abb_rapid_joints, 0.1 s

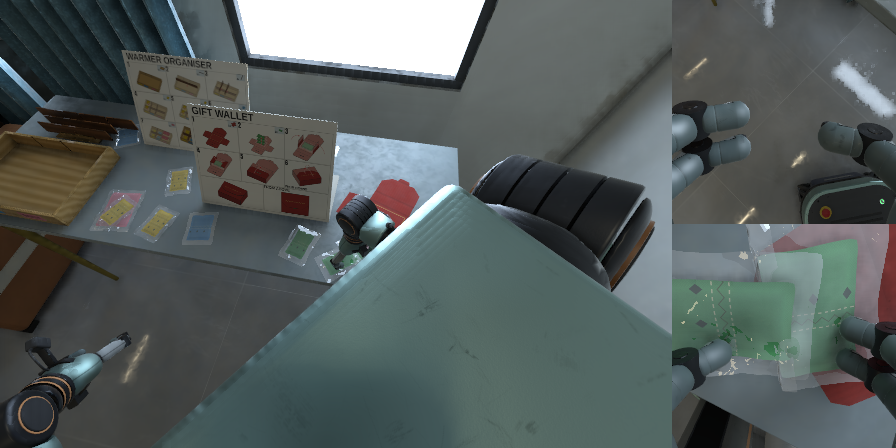R joints -20 15 112 13 -91 106, 306 -302 794, 0 -3 -100, -18 -98 3, 68, tips 0 -43 140, 12 43 142, -12 42 142. L joints -13 15 124 17 -75 87, 467 254 934, 56 -12 -82, -21 -98 0, 40, tips 0 29 130, 12 -28 131, -12 -28 131. Torso joints 803. Base. Camera 99 -43 1548, 37 -34 -86, -68 -74 0
T_ROB_R: MoveAbsJ [-20.3,15.0,111.8,12.6,-91.1,105.7], vmax, fine, tool0;
T_ROB_R: g_MoveTo 68.2;
T_ROB_R: Set_thumb [0.0,-42.6,139.5];
T_ROB_R: Set_index [11.5,43.0,142.2];
T_ROB_R: Set_middle [-11.5,42.3,142.2];
T_ROB_L: MoveAbsJ [-12.6,14.8,124.0,17.2,-75.2,86.8], vmax, fine, tool0;
T_ROB_L: g_MoveTo 39.9;
T_ROB_L: Set_thumb [0.0,29.2,129.8];
T_ROB_L: Set_index [11.5,-27.8,130.5];
T_ROB_L: Set_middle [-11.5,-27.8,130.5];
Set_torso [803.2];
Set_base [0.0,0.0,0.0];

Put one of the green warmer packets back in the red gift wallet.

T_ROB_R: MoveAbsJ [-20.5,16.0,111.7,13.7,-90.9,106.1], vmax, fine, tool0;
T_ROB_R: g_MoveTo 81.6;
T_ROB_R: Set_thumb [0.0,-49.7,143.2];
T_ROB_R: Set_index [11.5,50.7,146.6];
T_ROB_R: Set_middle [-11.5,48.9,146.7];
T_ROB_L: MoveAbsJ [-12.5,14.7,124.1,17.2,-75.4,86.8], vmax, fine, tool0;
T_ROB_L: g_MoveTo 40.1;
T_ROB_L: Set_thumb [0.0,29.1,129.8];
T_ROB_L: Set_index [11.5,-28.3,130.7];
T_ROB_L: Set_middle [-11.5,-28.3,130.7];
Set_base [0.0,-0.1,0.0];
